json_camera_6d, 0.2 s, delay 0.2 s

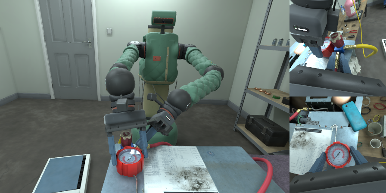R -40 163 421, 15 97 -16, -93 9 -34, 75. L -14 150 496, -67 65 -36, -26 24 93, 14. Camera 336, 4 -94 -34
{"right": {"position": [-0.040, 0.163, 0.421], "rotation": [0.321, -0.205, -0.925, -0.935, 0.090, -0.344], "gripper": 0.075}, "left": {"position": [-0.014, 0.150, 0.496], "rotation": [-0.690, -0.724, -0.008, -0.264, 0.241, 0.934], "gripper": 0.014}}

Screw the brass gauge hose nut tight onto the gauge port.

{"right": {"position": [-0.040, 0.163, 0.420], "rotation": [0.320, -0.208, -0.925, -0.936, 0.086, -0.343], "gripper": 0.065}, "left": {"position": [-0.013, 0.150, 0.491], "rotation": [-0.611, -0.739, -0.282, -0.288, -0.124, 0.949], "gripper": 0.029}}
